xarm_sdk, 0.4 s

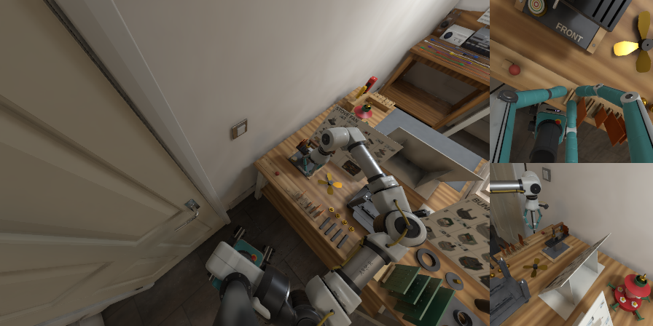R 616 -55 169, -6 0 -100, -32 -95 2, 15, tips 0 -14 200, 12 7 200, -12 7 200. Base. Camera 108 30 995, 39 26 -88, 54 -84 0
arm.set_servo_cartesian([615.5, -54.8, 169.5, 178.6, 3.2, -19.0])
arm.set_gripper_position(72)
arm.move_thumb(0.0, -14.4, 199.8)
arm.move_index(11.7, 7.0, 199.8)
arm.move_middle(-11.6, 6.9, 199.9)
base.move(0.0, 0.0, 0.0)

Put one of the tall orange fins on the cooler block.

arm.set_servo_cartesian([559.8, -100.3, 142.6, 177.4, 26.0, -20.2])
arm.set_gripper_position(73)
arm.move_thumb(0.0, -14.9, 199.1)
arm.move_index(12.0, 7.1, 199.8)
base.move(0.1, 0.0, 0.0)
